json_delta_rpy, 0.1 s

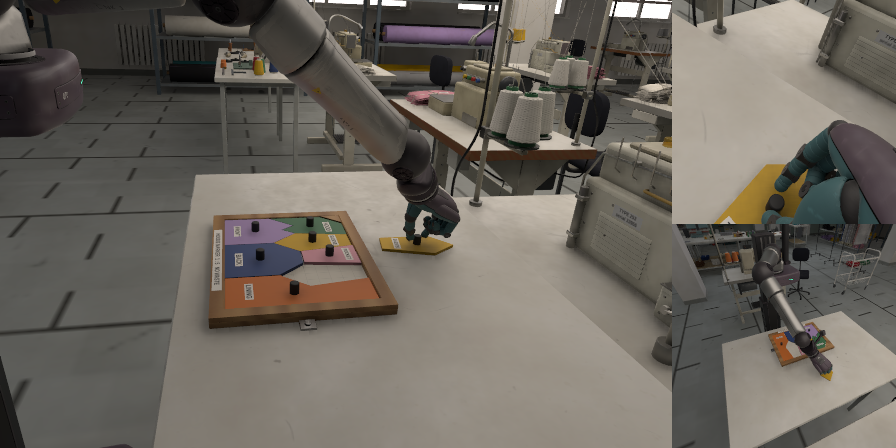R 718 8 29, -7 35 -93, 98 18 0, 9, tips 15 29 124, 16 63 126, 6 44 74, -10 40 66, -22 39 59. Base. Camera 310 -785 427, 27 87 -40, 96 -27 4

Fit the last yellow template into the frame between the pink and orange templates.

{"arm": {"position": {"x": -0.7, "y": -0.3, "z": -1.2}, "grip": 0.04, "thumb": {"thumb_x": -0.9, "thumb_y": 2.1, "thumb_z": 0.0}, "index": {"index_x": 0.0, "index_y": -2.2, "index_z": 0.1}}}
